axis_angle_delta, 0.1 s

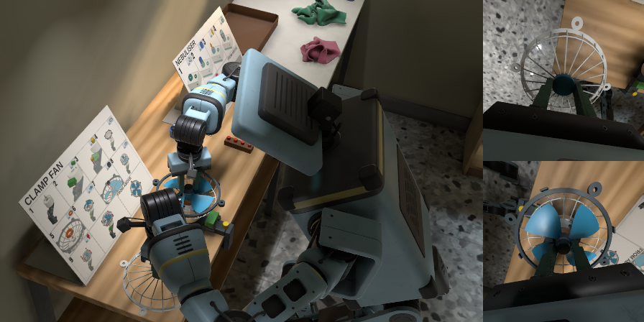R 477 -12 144, 1 0 -100, 86 51 0, 31. L 465 308 196, 0 0 -100, -17 -99 0, 39. Base. Camera 229 1087 1303, 7 -73 -68, -98 -17 8

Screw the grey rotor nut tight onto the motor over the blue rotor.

right position: 0.0 0.0 0.0; rotation: 0.00 0.01 1.00 25.5
left position: 0.0 0.0 0.1; gripper: 0.0
base: 0.0 0.0 0.0
